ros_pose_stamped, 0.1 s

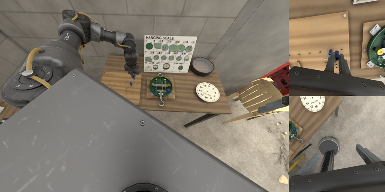R 422 -301 408, 0 0 -100, 0 -100 0, 110. L 462 386 98, 0 0 -100, 20 -98 0, 13. Base. Head 34 63. Camera 102 35 725, 37 26 -89, 56 -83 0
right_pose: {position: {x: 0.4219, y: -0.3008, z: 0.4076}, orientation: {x: 1.000, y: 0.000, z: 0.000, w: 0.000}}
right_gripper: {position: 0.1100}
left_pose: {position: {x: 0.4623, y: 0.3859, z: 0.0977}, orientation: {x: -0.995, y: -0.100, z: 0.001, w: 0.002}}
left_gripper: {position: 0.0128}
base: {forward: 0.0000, left: 0.0000, turn_left: 0.000}
head: {pan: 0.599, tilt: 1.101}

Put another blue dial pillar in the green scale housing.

right_pose: {position: {x: 0.4219, y: -0.3005, z: 0.4078}, orientation: {x: 1.000, y: 0.000, z: 0.001, w: 0.000}}
left_pose: {position: {x: 0.5040, y: 0.3429, z: 0.0995}, orientation: {x: -0.986, y: -0.165, z: 0.001, w: 0.002}}
left_gripper: {position: 0.0000}
head: {pan: 0.598, tilt: 1.100}
